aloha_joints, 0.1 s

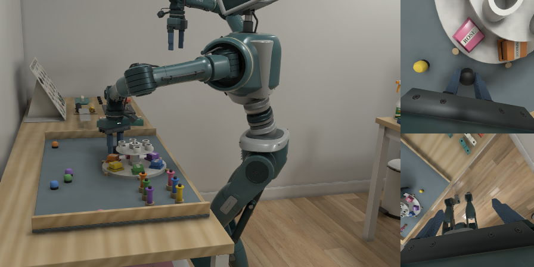R joints 138 42 -108 106 -52 96 -120, 378 -174 389, 0 0 -100, 0 -100 0, 110. L joints 81 54 -102 102 -100 72 26, 443 264 36, 0 0 -100, 41 91 0, 30. Torso joints 400. Base. Camera -329 1688 557, 29 -92 -27, -95 -31 4
[1.412, 0.943, -1.783, 1.780, -1.744, 1.260, 0.448, 0.28, 2.414, 0.735, -1.888, 1.846, -0.915, 1.679, -2.096, 1.00, 0.400, 0.000, 0.000, 0.000]

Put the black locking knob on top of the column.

[1.455, 0.987, -1.754, 1.830, -1.703, 1.320, 0.508, 0.20, 2.415, 0.735, -1.887, 1.846, -0.915, 1.679, -2.095, 1.00, 0.400, 0.000, 0.000, 0.000]
